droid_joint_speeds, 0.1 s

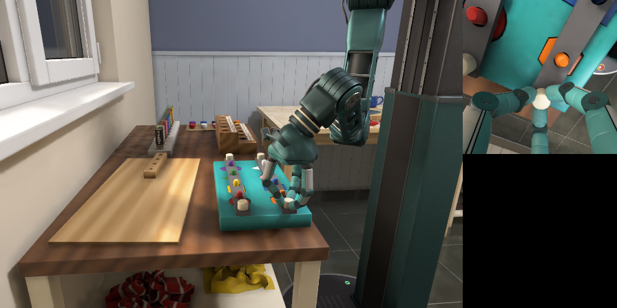R joints -56 8 116 -37 -99 -135, 334 246 861, 3 -4 -100, -100 7 -4, 13, tips 0 -13 151, 14 8 151, -14 8 150. Torso joints 669. Base. Camera 517 827 1154, -10 -95 -31, -99 11 1

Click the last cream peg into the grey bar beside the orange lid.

[-0.01, 0.06, 0.18, -0.03, -0.19, -0.14, 0.71, 0.000, 0.000, 0.000, 0.000, 0.000, 0.000, 0.000, 0.000, 0.000, 0.000, 0.000, 0.000, 0.00]
